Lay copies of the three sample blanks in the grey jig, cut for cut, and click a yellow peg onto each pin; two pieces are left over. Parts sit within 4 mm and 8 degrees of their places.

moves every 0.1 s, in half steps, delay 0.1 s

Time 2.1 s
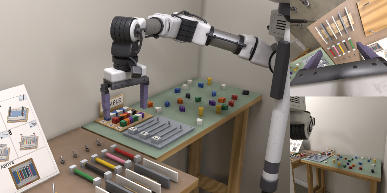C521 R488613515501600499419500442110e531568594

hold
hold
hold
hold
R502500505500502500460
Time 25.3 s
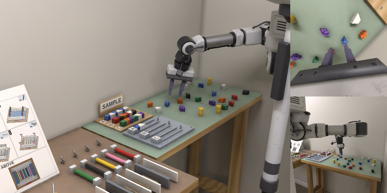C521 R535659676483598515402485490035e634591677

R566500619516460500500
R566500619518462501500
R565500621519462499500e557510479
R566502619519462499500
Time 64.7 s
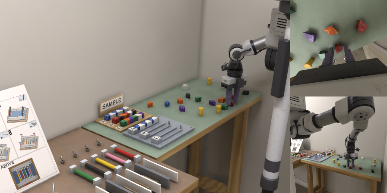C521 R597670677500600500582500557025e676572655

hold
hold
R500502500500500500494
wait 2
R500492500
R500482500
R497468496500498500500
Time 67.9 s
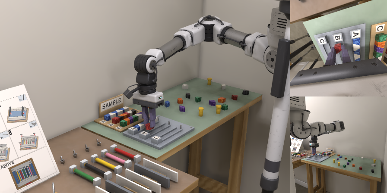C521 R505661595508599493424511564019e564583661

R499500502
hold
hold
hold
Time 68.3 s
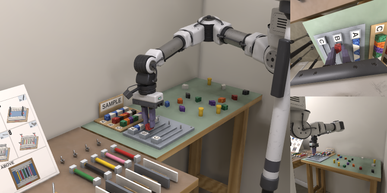C521 R505661595508599494424510564019e564583661

R502508501501500498500
R502514501500500496500
R501518503498500495500
R499518502498500495500
R499516502
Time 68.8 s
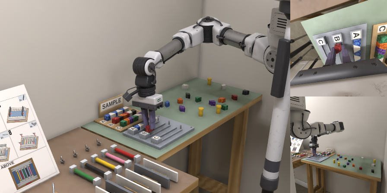C521 R505663595510599493424512564019e563585660

R498512499
R496508503
R494504503503500504500
R493506501509500509500
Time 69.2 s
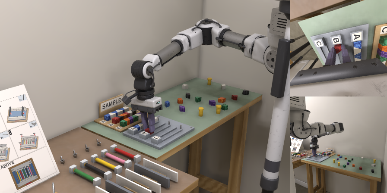C521 R505666595512599493424514564019e562586660

R495506497512500516500
R497506496512500516500
R497504496509500512500
hold
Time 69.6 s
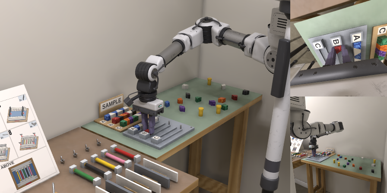C521 R505667595504600500423503564019e562584659

hold
hold
R500500500500500500500
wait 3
R498500499500500500516
hold
R499500497
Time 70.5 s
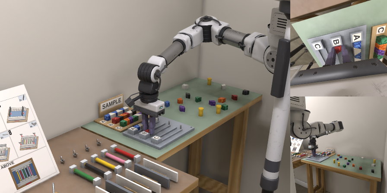C521 R505667595502600502424500564019e561583659

hold
hold
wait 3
R500494500
R499488502
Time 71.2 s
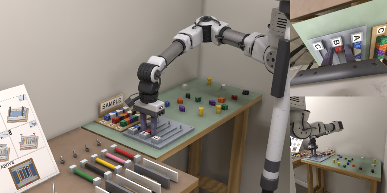C521 R505667595502600502423500564035e561583659

R502480505499502502500
R505474512499504502500
R515470531500512500500
R523472554500520500500
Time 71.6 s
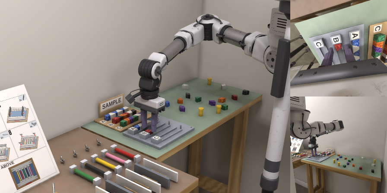C521 R505663596501600502424500565035e563581660

R536480580500528500500
R546488599500536500500
R552496612500540500500
R554500617500542500500
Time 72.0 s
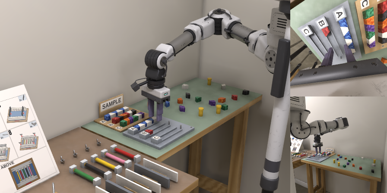C521 R512659611501600502439499579035e577577668

R554500622500542500500
R554500622500542500500
R555500620500544500500
R555500620502544501500
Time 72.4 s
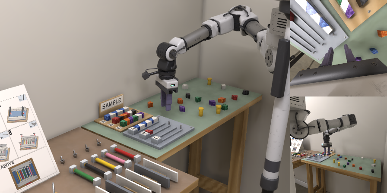C521 R523659637501600501466500594035e600574676

R555500620502542501500
R555500620500542500500
R555502620500542500500
R554502622500542500500
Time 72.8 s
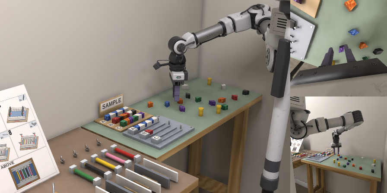C521 R535659662501600501497499600035e620573677

R553506619500542500500
R551508613500542500500
R544512598502536501500
R536514580502528501500
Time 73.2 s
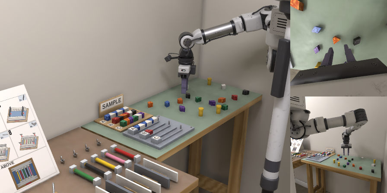C521 R546660687500600500528500596035e632575676

R524512552500518500500
R513510530500510500500
R507506513
R503504504
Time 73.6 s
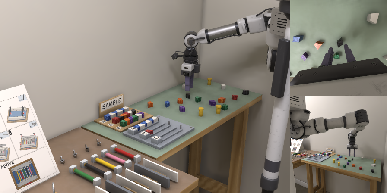C521 R551662699500600499541501591035e635577676

hold
hold
hold
R498510499500502500500
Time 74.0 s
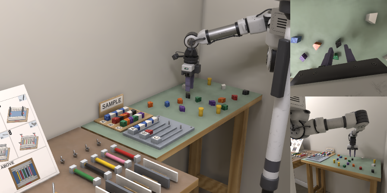C521 R551663700500600500542500591035e635577676

R498522499
R500532500
R500534500500502500479
R500526500
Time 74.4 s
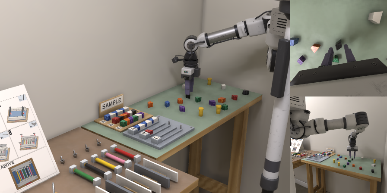C521 R551668700500600500543500590035e634579677

R497514501
hold
R500502500
hold
R500502500500500500494
hold
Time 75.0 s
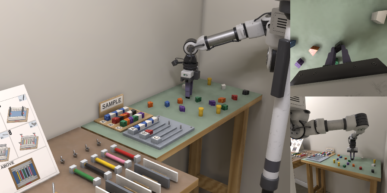C521 R551670700500600500544500590019e634581677

hold
R500492500
R501482498
R498468495500498500500
R495458488500494500500
R486456467498486499500
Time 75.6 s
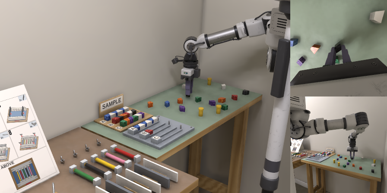C521 R551667699500600500543500590019e634579677

R475458442499478497500
R464470413499468497500
R453482391497460498500
R449492378495454497500e453502506
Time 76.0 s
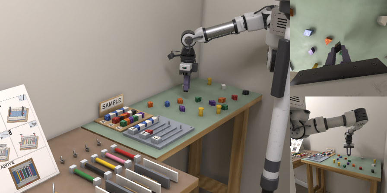C521 R546658688501600500529500596019e632574676

R446498371495452497500
R444500370497450498500
R444500370496450500500
R445500369494450499500
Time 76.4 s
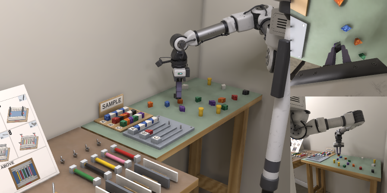C521 R535657661503600498494502600019e619574677

R445500369494452499500
R444502370494452499500
R444502370494450499500
R446504371494452499500
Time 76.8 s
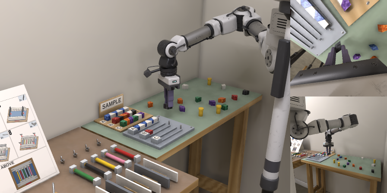C521 R523657634505600496459506591019e599576675

R447506377493454501500
R457510393495460502500
R465512414495468502500
R477510443497478501500
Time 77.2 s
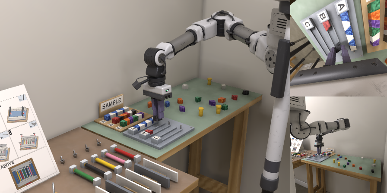C521 R513659608508600494431510572019e576580668

R485508469497488501500
R493506487
R497504496500498500500
hold
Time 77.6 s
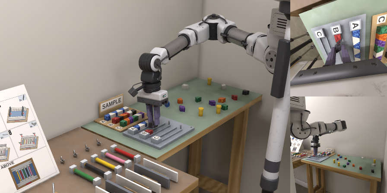C521 R509661600508599493424511564019e569582664

hold
hold
R499506502501500498500
R501514503502500497500
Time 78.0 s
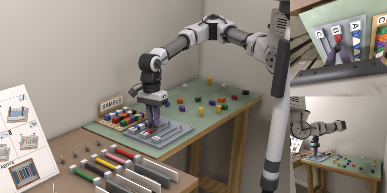C521 R509661600508599493423511563019e569582664

R501518503500500496500
R500518500500498496500
R498516499
R497512501
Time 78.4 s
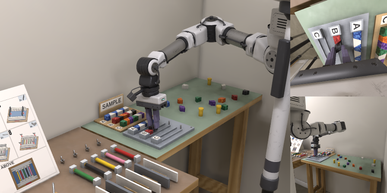C521 R509665600512599494423513563019e567584663

R494508503
R494504503501500503500
R496506500507500508500
R496506495512500516500
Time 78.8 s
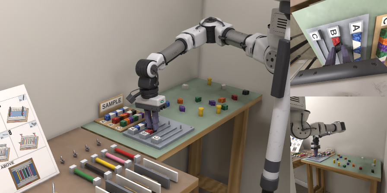C521 R509666600511599494423512563019e567585663

R497506496512500516500
R499504497509500512500
R499502497
hold
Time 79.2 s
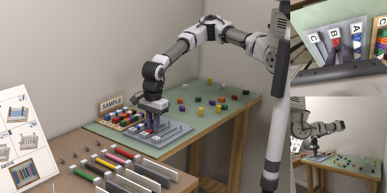C521 R508667599501600503423499563019e566582662

hold
R499500497500500500516
hold
hold
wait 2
